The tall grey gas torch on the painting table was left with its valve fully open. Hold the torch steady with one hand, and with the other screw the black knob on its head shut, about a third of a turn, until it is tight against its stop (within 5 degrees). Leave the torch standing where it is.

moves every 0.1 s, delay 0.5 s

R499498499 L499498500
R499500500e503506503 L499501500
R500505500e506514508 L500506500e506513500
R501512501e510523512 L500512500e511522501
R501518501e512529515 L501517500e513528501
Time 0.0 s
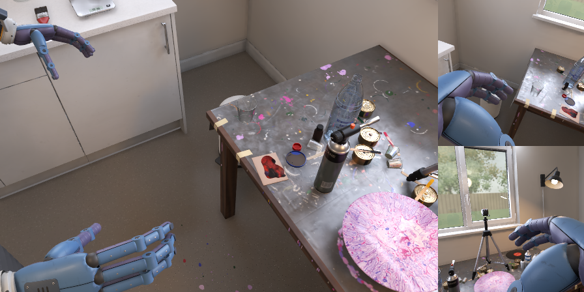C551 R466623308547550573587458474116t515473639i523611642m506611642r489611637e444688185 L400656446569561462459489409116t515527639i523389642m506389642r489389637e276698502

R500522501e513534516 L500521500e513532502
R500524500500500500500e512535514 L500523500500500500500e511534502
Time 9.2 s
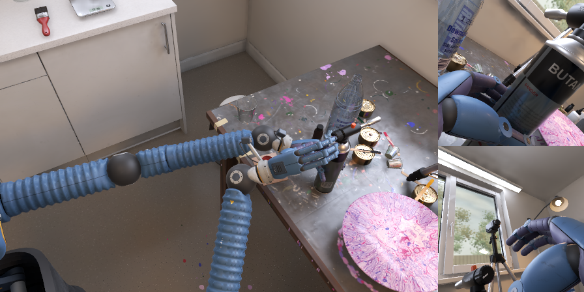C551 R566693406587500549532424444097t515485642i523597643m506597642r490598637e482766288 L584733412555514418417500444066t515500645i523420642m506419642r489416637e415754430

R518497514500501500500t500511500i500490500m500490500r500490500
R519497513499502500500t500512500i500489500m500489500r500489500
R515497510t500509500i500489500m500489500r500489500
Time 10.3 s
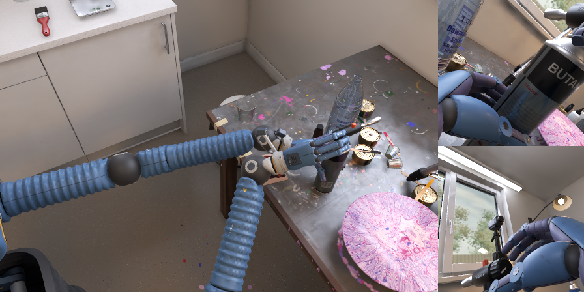C551 R577693412589501547530423444059t515499643i523574643m506573642r490574637e481762297 L584733412555514418417500444066t515500645i523420642m506419642r489416637e415754430

Rt500512500i499500499
Rt500503500i499497499m500499499r500498500
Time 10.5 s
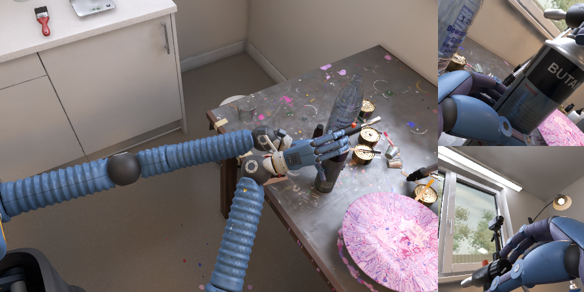C551 R577693412588501547530423444051t515501643i523568643m506567642r490569637e481762297 L584733412555514418417500444066t515500645i523420642m506419642r489416637e415754430

Rt500509501i498489497m500495497r500495500
Rt501520501i498481494m500490495
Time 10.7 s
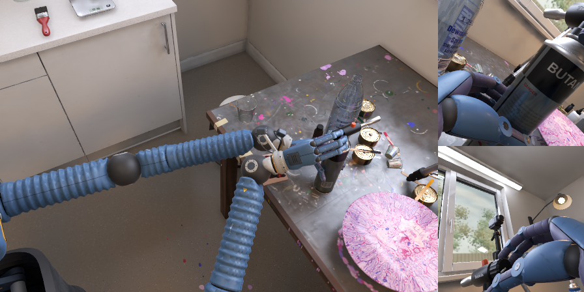C551 R577693413588502547531424444041t515506644i523563643m506562642r490562637e481762298 L584733412555514418417500444066t515500645i523421642m506419642r489416637e415754430

Rt501532499i497478491m500488495
Ri497479492
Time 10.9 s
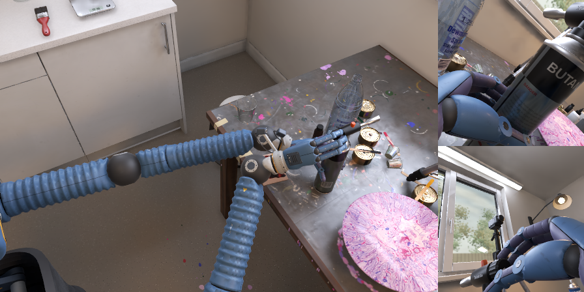C551 R577692413588502547531424444034t515513644i524562643m506561643r490560637e481761298 L584733412555514418417500444066t515500645i523420642m506419642r489416637e415754430

Rt501531498i496478491m500487495r500498500
hold
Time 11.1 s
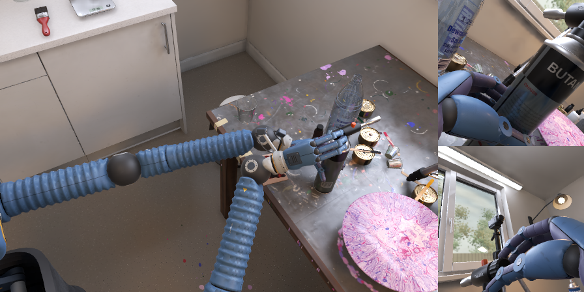C551 R577693413589502547531424444031t515516644i523564643m506562643r490558637e481762298 L584733412555514418417500444066t515500645i523420642m506419642r489416637e415754430

hold
R498498500509500505500e497503512
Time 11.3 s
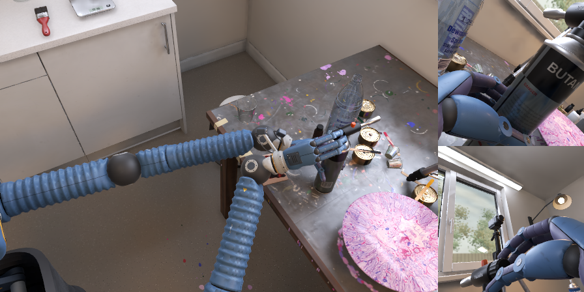C551 R577693413589502547531424443029t515517645i523562643m506560642r490555638e481762298 L584733412555514418417500444066t515500645i523420642m506419642r489416637e415754430

R498497501520500510500
R498497502530500516500t504529499
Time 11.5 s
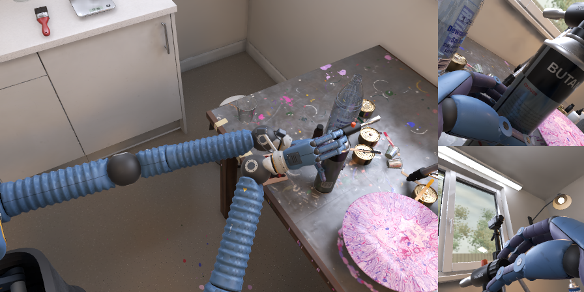C551 R577693413589501546531424443027t515519645i524562643m506561642r490554637e481762298 L584733412556514418417500444066t515500645i523420642m506419642r489416637e415754430

R498497502538500521500e485507547
R497497502545500524500
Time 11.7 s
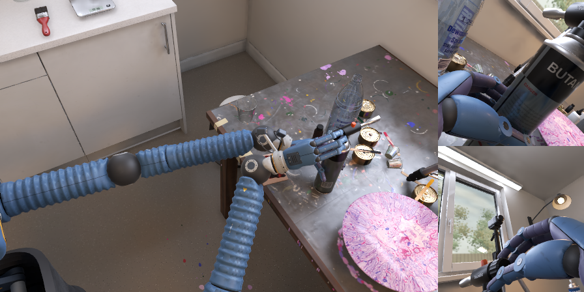C551 R577693413589501546531424443027t515519645i523562643m506561643r490553637e481762298 L584733412556514418417500444066t515500645i523420642m506419642r489416637e415754430

R497497501548501525500t508528498m499485493e480497553
R498497501549501526500
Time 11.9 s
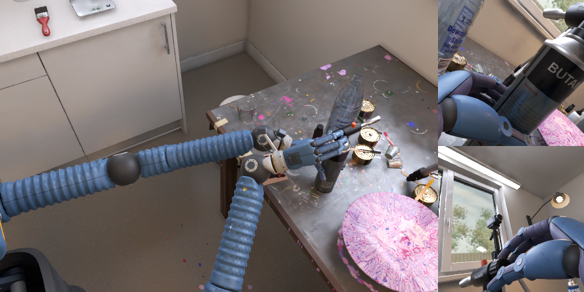C551 R577693412589501546532427439027t513519645i523562643m506561643r490553637e481762299 L584733412556514418417500444066t515500645i523421642m506419642r489416637e415754430

R498496501549500527500
R498496501548500526500e481486540
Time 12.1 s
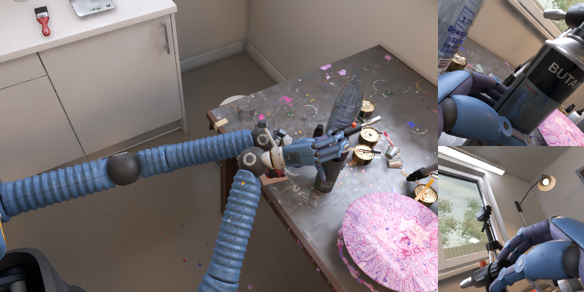C551 R577692413589501546541452422026t511520645i523561643m506562643r490553637e477764311 L584733413556514418417500444066t515500645i523421642m506419642r489416637e415754430

R498497501546501525500e486483528 L496497499
R498497500539501521500t508530499m500486495e493484514
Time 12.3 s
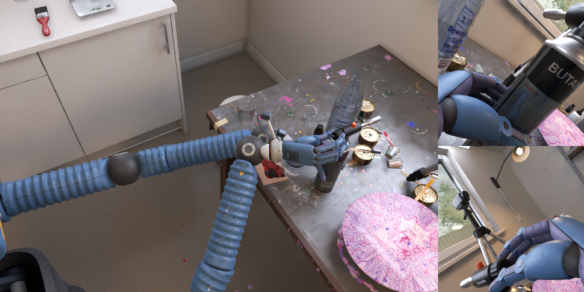C551 R577692413589501546545478414026t511520645i523561643m506561643r490553637e475764317 L584733412556514418417500444066t515500645i523421642m506419642r489416637e415754430

R499496500532500517500
R500496499527500514500e485496523
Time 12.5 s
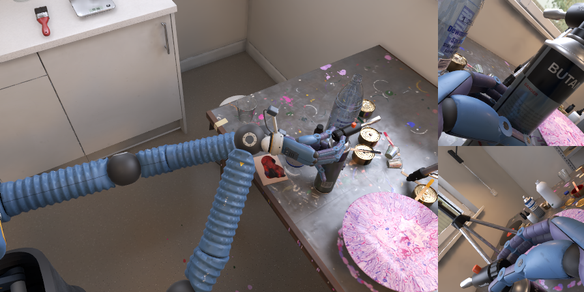C551 R577692413589500546545518413027t512519645i523561643m506561643r490553637e471763327 L584733412556514418417500444066t515500645i523420642m506419642r489416637e415754430

R498496500524499512500e475499537
R498497501521500510500e472497539 Lt501476502i498518496r501506499
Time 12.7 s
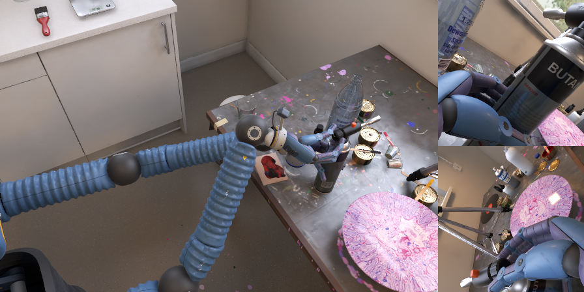C551 R577692413589501546538555426027t513519645i523561643m505561643r490553637e467760335 L584733412556514418417500444066t515500645i523420642m506419642r489416637e415754430

R499497500517500508500e475494533 L496497500
R499498500512500505500e482495523
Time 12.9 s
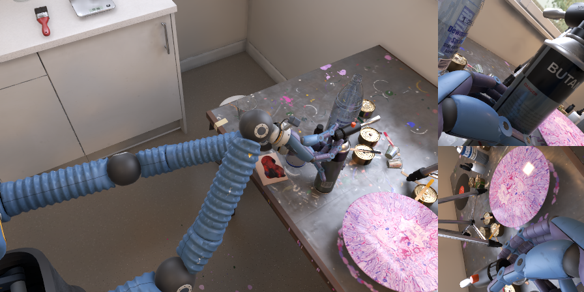C551 R577691413589501545524583450027t514519645i523561643m505561643r490553637e465755340 L584733412556514418417500444066t515500645i523420642m506419642r489416637e415754430

L496497499
hold
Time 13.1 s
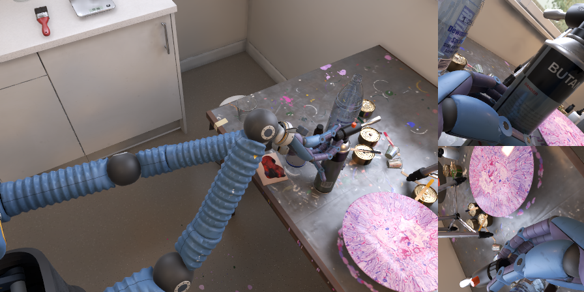C551 R577691413589502546515593467027t515519645i523561643m505561643r490553637e460755347 L584733413556514418417500444066t515500645i523420642m506419642r489416637e415754430

R499498499t511530499i496479492m500486494 L497497498
hold
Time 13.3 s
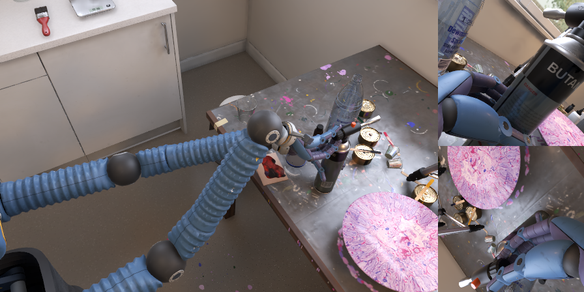C551 R577691413589502546509597477027t514519645i523561643m506561643r490553637e457754351 L584733412556514418417500444066t515500645i523420642m506419642r489416637e415754429

Rt506516500i498488496m500492497 Lt500486503i499510499m500506499r500503500
Rt500501500i500499500m499499500 L497496499t500499500i500501500m500501500r500501500
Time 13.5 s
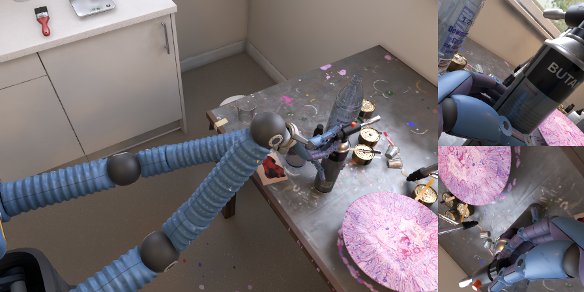C551 R577691413589502546504599487027t511519645i524561643m506561643r490553637e452752357 L584733413556514418417500444066t515501644i522420642m506419642r490416637e415754430

R498497499t500499500i500501500m499500500r500501500 Lt500502501i500499500m500499500r500499500
Rm500501500 L496497499
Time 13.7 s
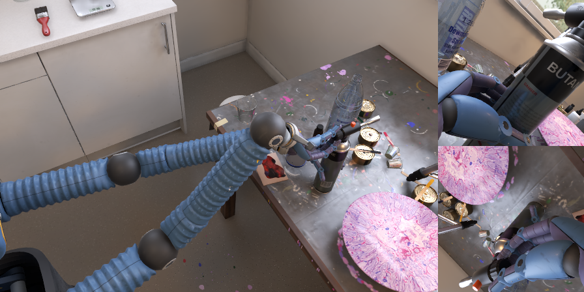C551 R577691413589502546504599487027t511519645i524561643m506561643r490553637e452752357 L583733413556514418417500444066t515501644i522420642m506419642r490416637e415754430

Rt501500500i499501499r500502500 Lt500499500i500499500m500499500r500499500
Ri499501500m500501500r500502500 Lt500501498m500499500r500499500
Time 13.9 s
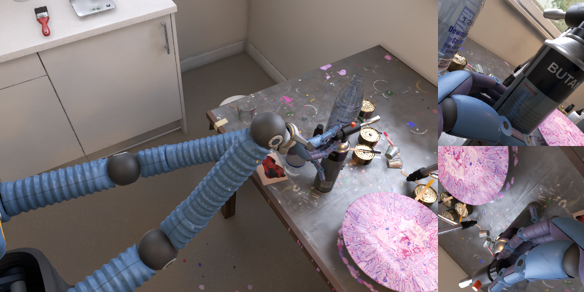C551 R577691413589502546504599487026t512519645i524561643m506561643r490553637e452752357 L584733413556514418417500444067t515501644i522420642m506419642r490416637e415754430

Rt500496500i499504500m500504500r500505500 Lt500505499i500496500m500496500r500495500
Rt502491499i499511499m500511499r500511500 Lt500514498i500489500m500489500r500489500
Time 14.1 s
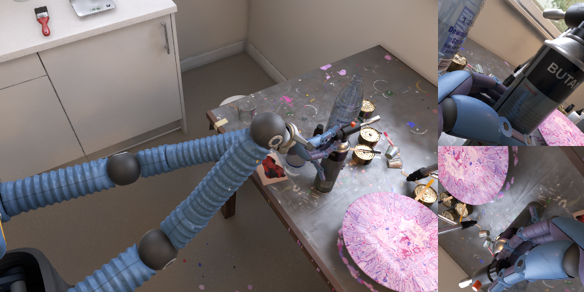C551 R577691413589502546504599487029t511517645i524561643m506561643r490553637e452752357 L584733413556514418417500444069t515502644i522419642m506418643r489416638e415754430

R498498499t503488498i499514498m500513498r500514500 Lt501518497i500483500m500484500r500486500e502495496
R496498498t503492499i500508499m500509499r500511500 L496497501i500485500m500486500r500489500
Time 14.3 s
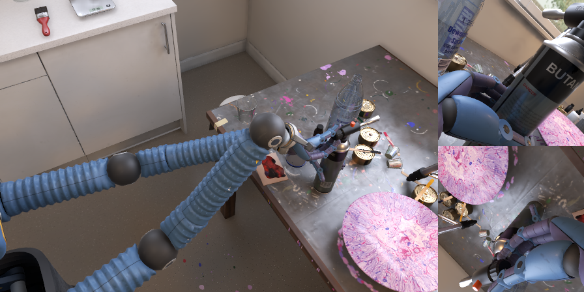C551 R576691413589502546505599487031t511516645i524562643m506563644r490554637e452753358 L583733413555514418417500444070t515503645i522419642m506417642r489415637e415754430

R492498495498500499500t502498499m500505499r500511500e503508496 L494496505t500507498
R486497492494500497500t501502500m500501500e507516490 L492497507e498500504
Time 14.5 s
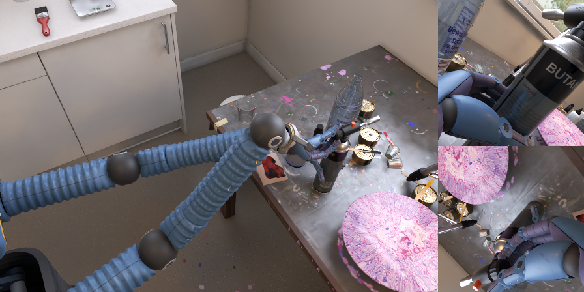C551 R576691413589501546505599488033t511516645i524564643m506563644r490555637e452753357 L583733413555514418417500444072t514504643i522418642m506417643r489414638e415754430

R479497489490500495500m500499500e512524483 L488495513t500499501e494500513
R471497485486500493500t500501500i500499500e517529475 L483492521e490502521
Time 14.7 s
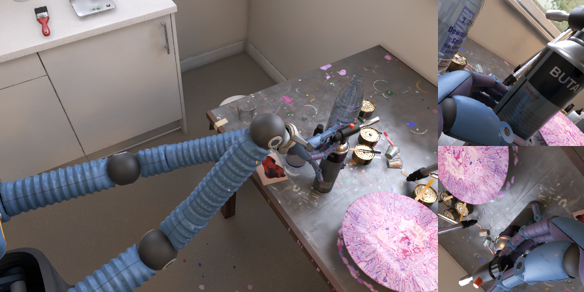C551 R576691413589501546505599488050t513508644i523573642m506572642r490565637e452753358 L583733412555514418417500444093t515515643i522407643m506407643r489404638e415754431

R467496482484500491500e521530467 L478489529t500498501e486505526
R466496482483499491500e523526461 L474487534t500498501e484506527
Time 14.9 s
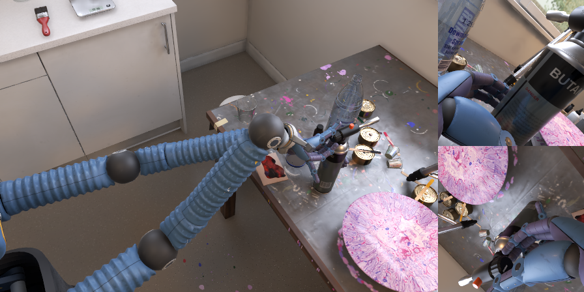C551 R575691412589501546505599488056t514505644i523576642m506576642r490569637e452753358 L583733413555514418417500444106t515521641i523400642m506400643r489400638e414753431

R468497484484499492500e521520462 L474486534t500497500e484505525
R473497486486499492500e514516472 L476484531t500498500
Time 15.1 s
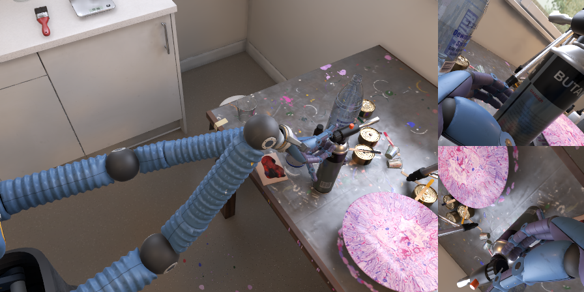C551 R572691410589502546508598482054t515507644i523576642m506577642r490575638e453756356 L582733415555514418417500444108t515522641i522399642m506399643r489399638e413753433

R480498489488499494500 L480486524
R487499493491499496500 L486487518
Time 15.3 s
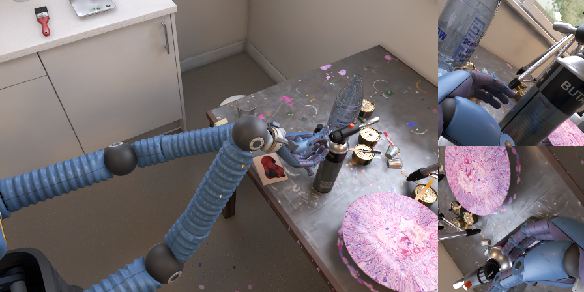C551 R566691407589502546513595471053t515508644i523575642m506575642r490575638e456762351 L578731420556514418417500444107t515521641i522399642m506399643r489399638e411753440

R493498496494500497500 L492491509
L496495503
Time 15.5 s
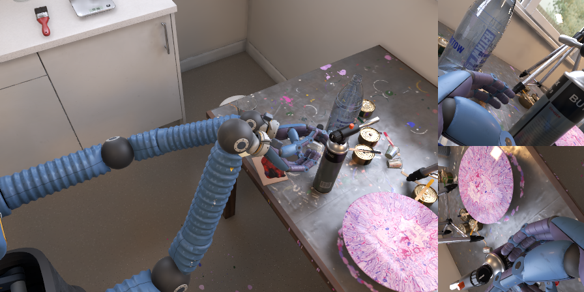C551 R559691403589502546519590460052t515508644i523575642m506575642r490575638e461768343 L573729428556514418417500444106t515520642i522399642m506399643r489399638e406754447

hold
hold
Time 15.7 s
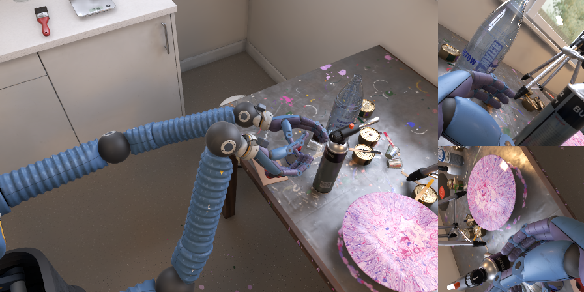C551 R553691400589501546525583450052t515508644i523575642m506575642r490575638e465772335 L568726435556514418417500444104t515518641i522399642m506399643r489399638e401754455

hold
R499498499
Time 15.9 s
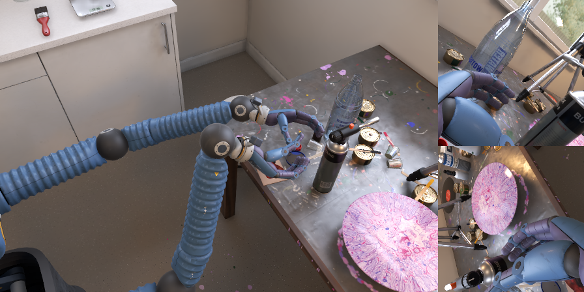C551 R551691400589502546526580447052t515508644i523575642m506575642r490575638e465772335 L566724438556514418417500444104t515518641i522399642m506399643r489399638e400754456

L498497499
R500498498 L497496498
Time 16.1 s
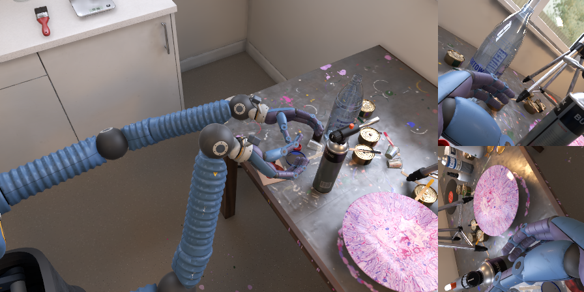C551 R551691400589502546527579445052t515508644i523575642m506575642r490575638e466773334 L566724438555514418417500444104t515518641i522399642m506399643r489399638e400754457

R500498497 L497495498
hold
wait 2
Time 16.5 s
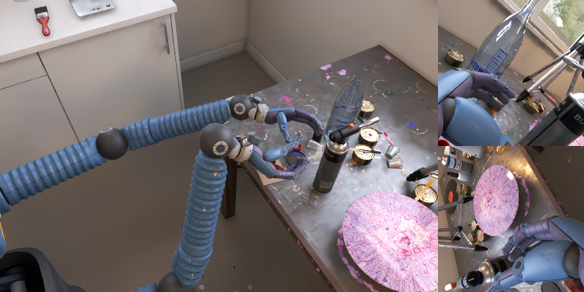C551 R551691400589502546527579446052t515508644i523575642m506575642r490575638e465772334 L566724438555514418417500444104t515518641i522399642m506399643r489399638e400754457

L499498498
hold
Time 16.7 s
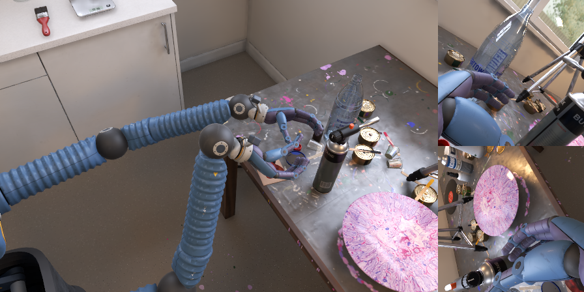C551 R551691399589502546527579446052t515508644i523575642m506575642r490575638e465773334 L566723438555514418417500444104t515518641i522399642m506399643r489399638e400754457

hold
hold
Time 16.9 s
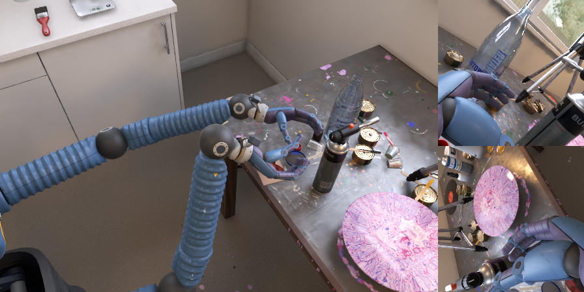C551 R551691399589502546527579446052t515508644i523575642m506575642r490575638e466773334 L566723438555514418417500444104t515518641i522399642m506399643r489399638e399753457

hold
hold
hold
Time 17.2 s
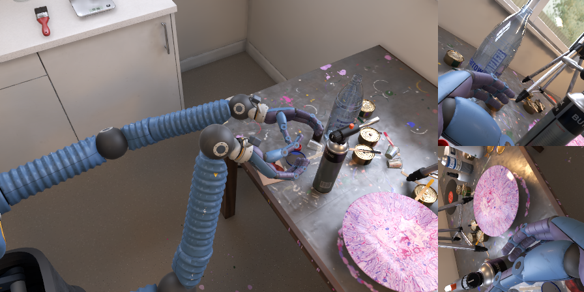C551 R551691399589502546527579446052t515508644i523575642m506575642r490575638e466773334 L566723438555514418417500444104t515518641i522399642m506399643r489399638e400753457

hold
hold
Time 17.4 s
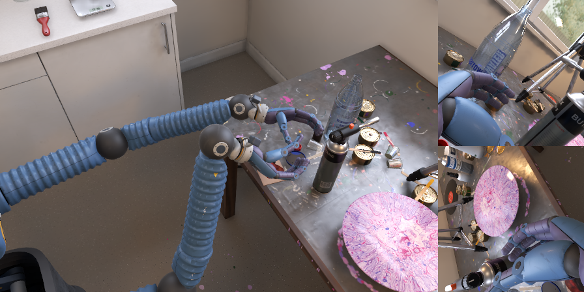C551 R551691399589502546527579446052t515508644i523575642m506575642r490575638e466773334 L566723438555514418417500444104t515518641i522399642m506399643r489399638e400753457

hold
hold
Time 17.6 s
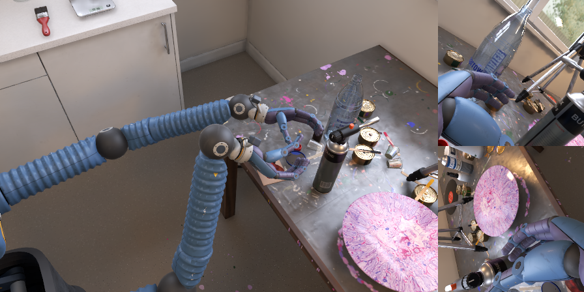C551 R551691399589502546527579446052t515508644i523575642m506575642r490575638e466773334 L566723438555514418417500444104t515518641i522399642m506399643r489399638e400753457

hold
hold
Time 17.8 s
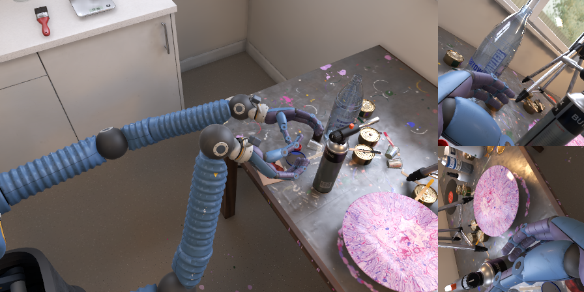C551 R551691399589502546527579446052t515508644i523575642m506575642r490575638e466773334 L566723438555514418417500444104t515518641i522399642m506399643r489399638e400753457

hold
hold
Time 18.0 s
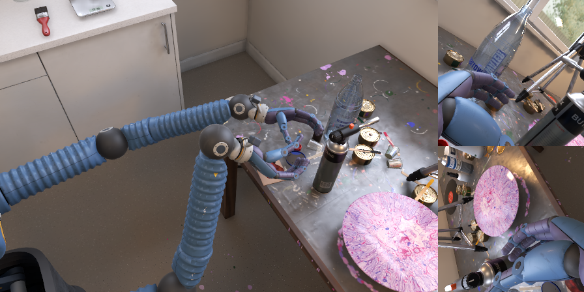C551 R551691399589502546527579446052t515508644i523575642m506575642r490575638e466773334 L566723438555514418417500444104t515518641i522399642m506399643r489399638e400753457

done
